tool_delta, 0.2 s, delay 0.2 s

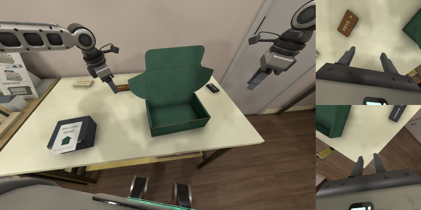R 368 257 334, -9 100 -2, 54 7 84, 30. L -213 311 394, 9 99 12, 57 5 -82, 74. Base. Head 8 49. Camera 437, 0 75 66, 100 0 0

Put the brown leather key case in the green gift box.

R500500500500500500500 L550421515492494535500
